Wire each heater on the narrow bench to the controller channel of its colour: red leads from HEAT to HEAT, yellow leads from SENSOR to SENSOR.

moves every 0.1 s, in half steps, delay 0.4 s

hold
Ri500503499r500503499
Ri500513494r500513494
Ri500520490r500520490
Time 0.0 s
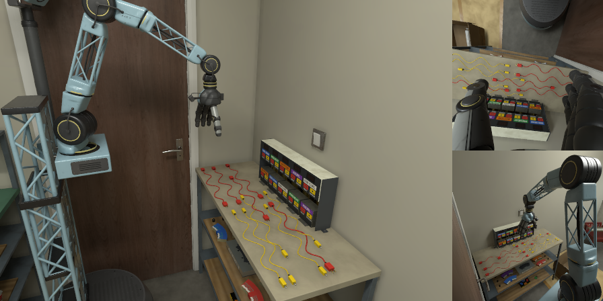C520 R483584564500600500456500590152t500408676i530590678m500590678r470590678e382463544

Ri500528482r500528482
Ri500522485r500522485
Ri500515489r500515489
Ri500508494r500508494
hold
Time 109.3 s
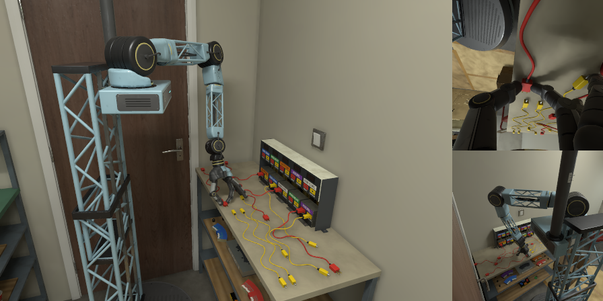C520 R501679559519593468588499548015t500477675i530617663m500516677r470604672e479506620

Ri500513488r500515491
Ri500513488r500515491
R500502500r500514490
Ri500501500r500514489
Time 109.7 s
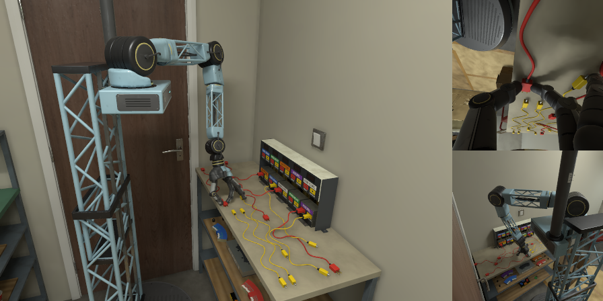C520 R501679559519593468588499548015t500477675i530617664m500516677r470600674e479506620

Ri500497503r500511491
Ri500496504
Rr500505495
hold
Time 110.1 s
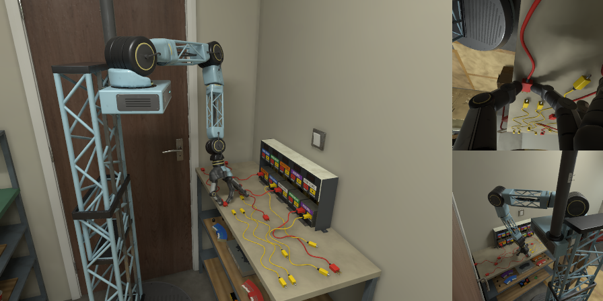C520 R501679559518593467588500548015t500478675i530630652m500516677r470621660e479506620

hold
R500494500
R502484501
R505470503500494500500
R508458506500488500500
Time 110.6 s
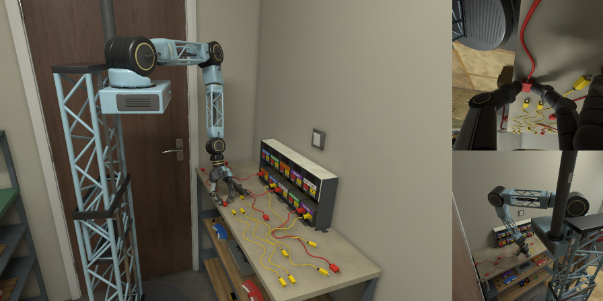C520 R501679559518593467588500548015t500477675i530624658m500516677r470625657e479506620

R516448513500480500500
R526440523500472500500
R532442528500462500500
R536448530500456500500
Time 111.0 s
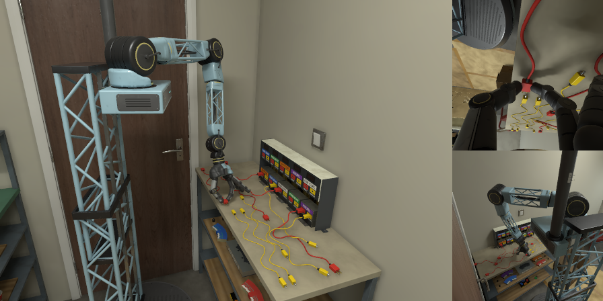C520 R502673560519593468586500552015t500477675i530624658m500516677r470624657e478500620

R541454533498454499500
R546460538498454499500
R547470543500454500500
R551478545500454500500
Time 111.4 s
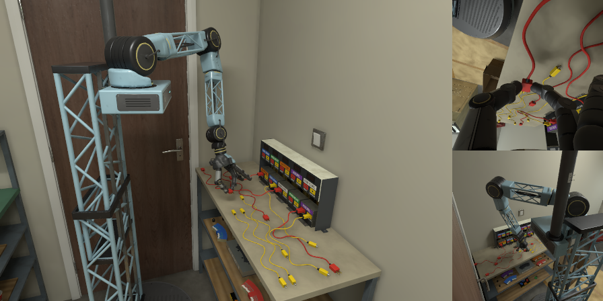C520 R509661566527593475569500573015t500477675i530624658m500516677r470624657e475488621

R554490544500456500500
R554498547501456498500
R553508546501454498500
R554516544502454501500
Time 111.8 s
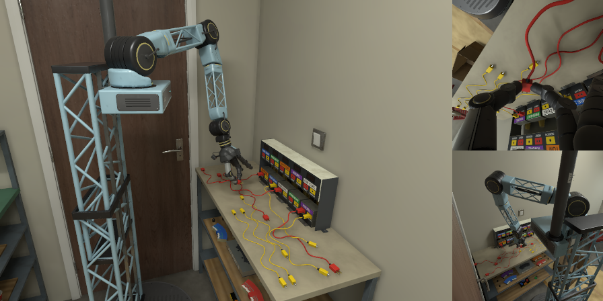C520 R517654574533593484543500590015t500477675i530624658m500516677r470624657e473483621

R554524540502454501500
R553532537501454498500
R550536533501454498500
R548536532502456501500
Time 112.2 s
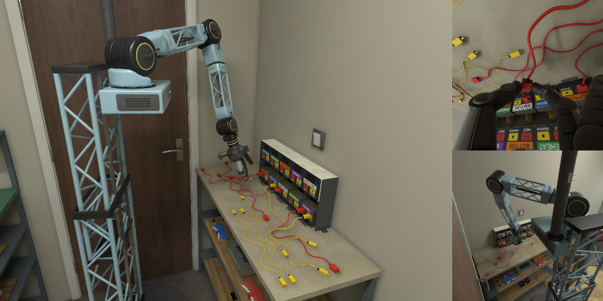C520 R531655586537593497506501600015t500477675i530624658m500516677r470624657e478483618

R546534524502462501500
R539528516502472501500
R528518511500482500500
R520510509501490498500
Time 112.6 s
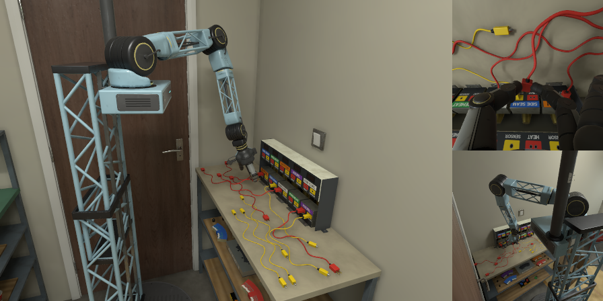C520 R542663595536593510472501596015t500477675i530624658m500516677r470624657e486491614

R512508507503494499500
R506504501
R504502500
hold
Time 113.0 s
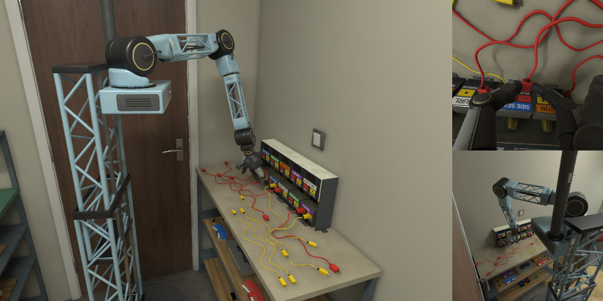C520 R548667598534593515457501590015t500477675i530623658m500516677r470624657e492494611

hold
hold
R512500504
R521500507500502500500
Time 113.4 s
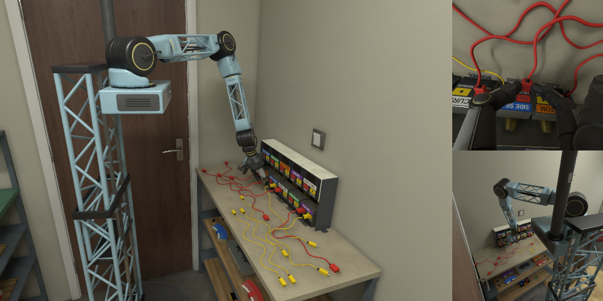C520 R550668598534593517456500590015t500477675i530623658m500516677r470624657e493496610

R525502509
R525500509
R525500509
R522500505
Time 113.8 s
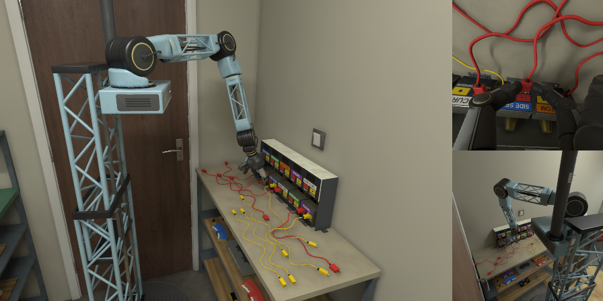C520 R552668599534593517456500590015t500477675i530623658m500516677r470624657e495496609

R520500506
R521500507
R523504508
R523506508
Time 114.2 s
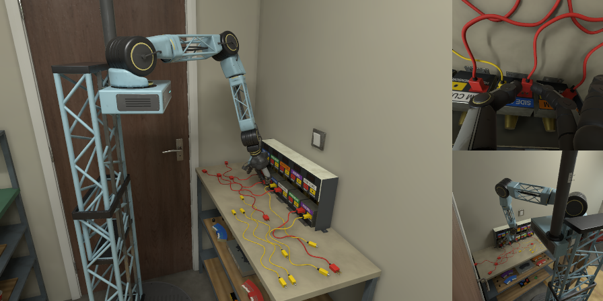C520 R557669601534593516457500590015t500478675i530623658m500516677r470624657e498496606

R525504509
R525506509
R521506507
hold
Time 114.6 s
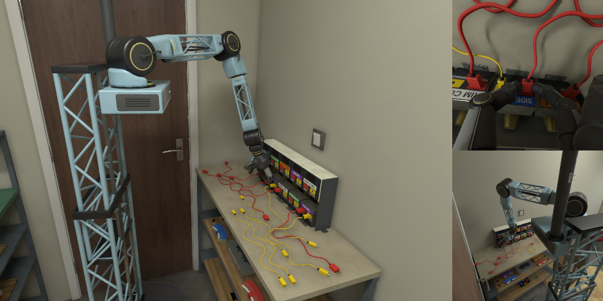C520 R559669602534593516457500590015t500478675i530623658m500517677r470624657e500496604

hold
R512504504
R504502502
R498502499
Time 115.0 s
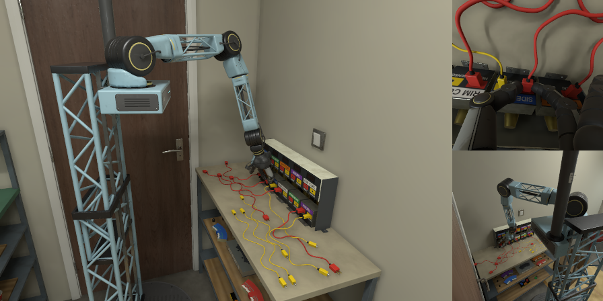C520 R560669602533593516457500590015t500479674i530623658m500517677r470624657e501496603

R495500497
R493500496
R493500496
R493500496
hold
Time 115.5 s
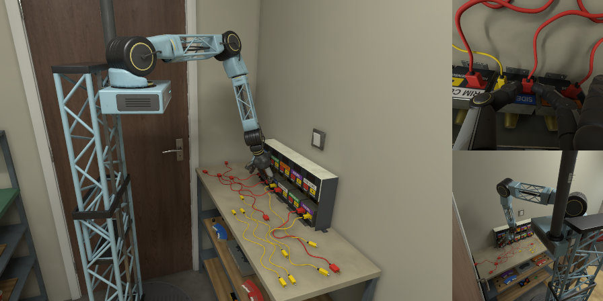C520 R560668602534593516457500590015t500479674i530623658m500517677r470624657e500496604

hold
Rt500490500i500504496m500507499r500504496
Rt500485500
Rt500486499
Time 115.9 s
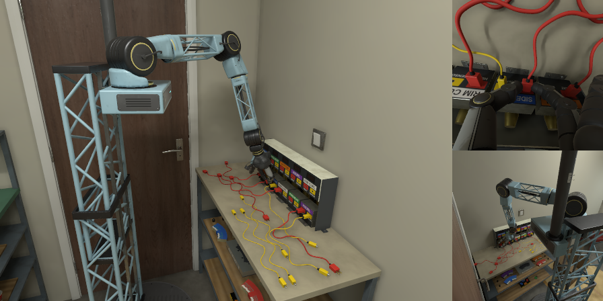C520 R560668602534593517457500590015t500478675i530623658m500517677r470624657e499496605

Ri500504496m500508499
Rt500501501m500504501
Rt500507502m500502502
Rt500508502m500499502
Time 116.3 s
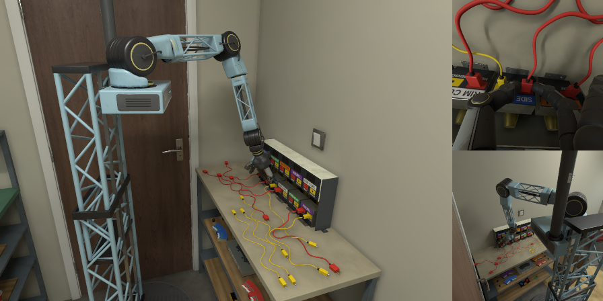C520 R559669602534593517457500590023t500473675i530624658m500520677r470625657e499496605

hold
hold
hold
hold
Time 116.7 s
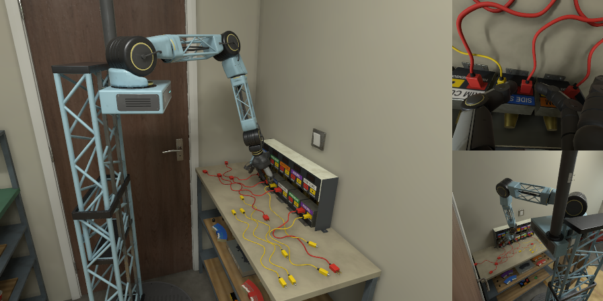C520 R559668602534593517457500590034t500469675i530625657m500526678r470625656e499496605

R491492495t500499500i500501499r500500499
R483482489
R473474479500506500500
R465472468500512500500t500499500i500501499r500504496
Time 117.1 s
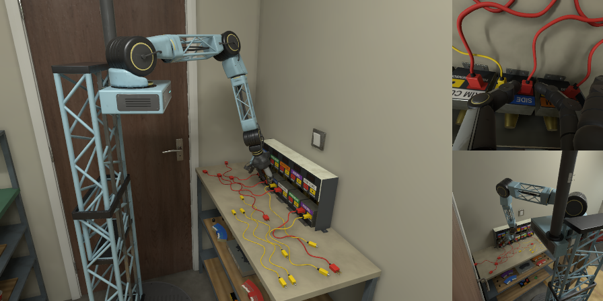C520 R559668602534593517457500590028t500474676i530625657m500525678r470626656e499496605

R464472454500520500500r500505496
R463476442500528500500
R465482438500538500500
R468484436498544499500r500500499
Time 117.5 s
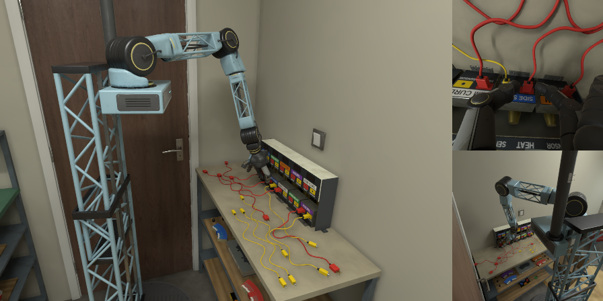C520 R553664597534593515461499592029t500473676i530624657m500525678r470621660e496491607

R473488431497548501500
R477490429499550502500
R483494425500550500500
R487494425498550499500
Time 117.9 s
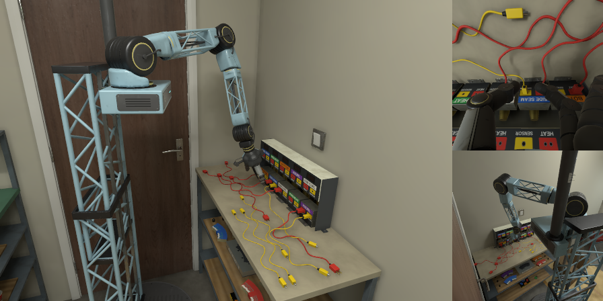C520 R546659584538593506486499599029t500473676i530624658m500525678r470625657e492487610

R491496427497548501500r500500501
R495496427499548502500
R502500424500550500500r500500501
R506502424500550500500
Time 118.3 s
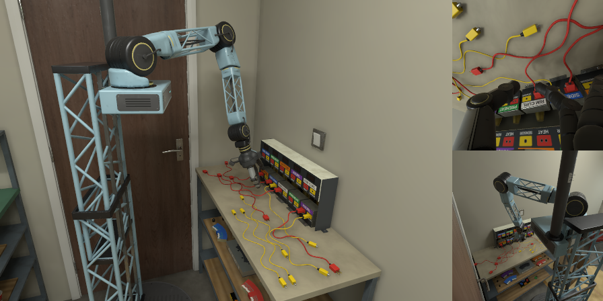C520 R542658567537593491524499597029t500473676i530624658m500525678r470624657e493486608

R510504426500550500500
R515508429500548500500r500501499
R521516430499548502500
R526522434499546502500
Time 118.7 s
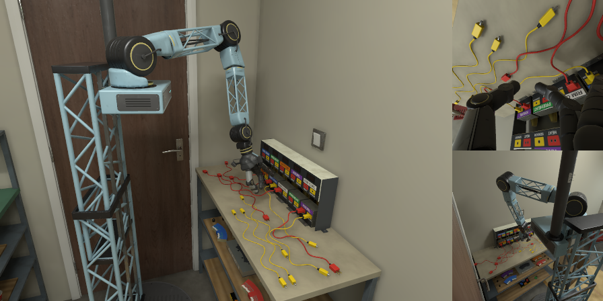C520 R542657551531593479558499581029t500473676i530624658m500525678r470624658e501485601

R523528449500538500500
R519532465500528500500
R512530481500518500500
R505524491500510500500
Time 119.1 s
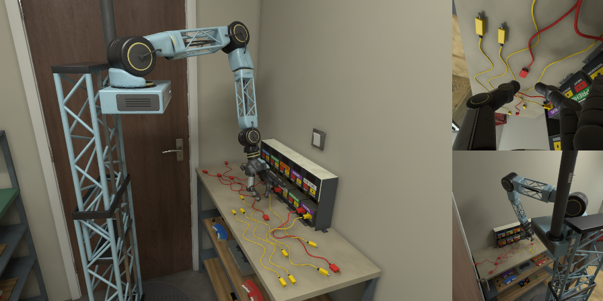C520 R546661536521593469583500555029t500473676i530624658m500525678r470623658e511488591

R502516496
R501512498
R501508498
R501504498
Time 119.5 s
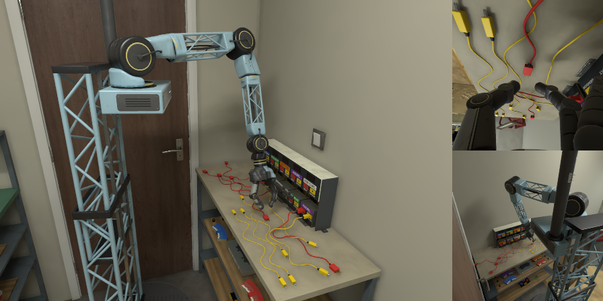C520 R549667531515593466591500541029t500473676i530624658m500525678r470623658e515495588

hold
hold
R501514503
R500530504
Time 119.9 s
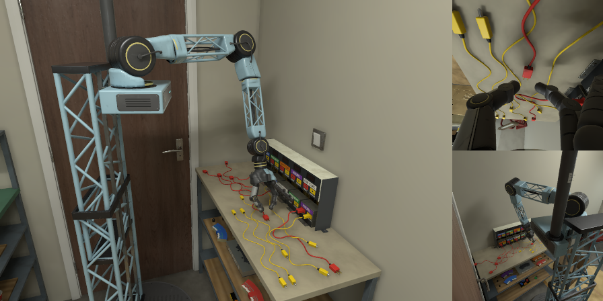C520 R549669530515593466591500541029t500473676i530624658m500525678r470623658e515497587

R501538503
R500534500
R500526500
R498520499
R500514500
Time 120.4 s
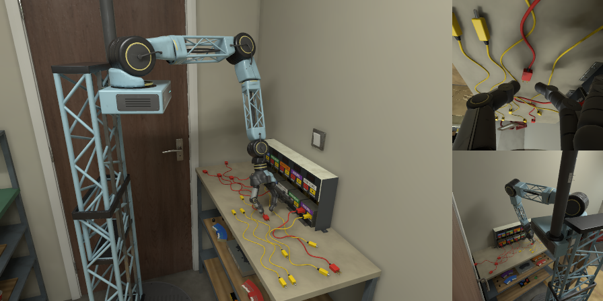C520 R549672531515593466591500541029t500473676i530624658m500525678r470623658e515500588

R500508500
hold
R500504500
hold
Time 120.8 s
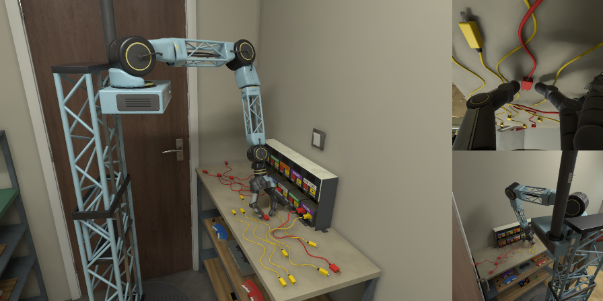C520 R549679531515593466591500541029t500473676i530624658m500525678r470623658e516507588

hold
Rt500503500i500501499m500497500
Rt500505500m500495500
Rm500495500
Rt500505500m500495500
Rt500505500
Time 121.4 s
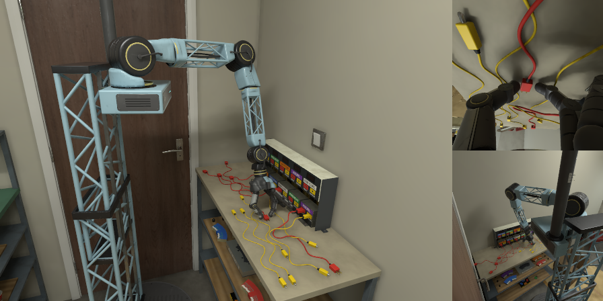C520 R549679531515593466591500541028t500473676i530624658m500524678r470623658e516507588

Rt500501500m500499500r500501499
Rt500510496i500499500m500485494r500499501
Rt500519492i500496503m500471486r500496504
Rt500526488i500493506m500463479r500492506
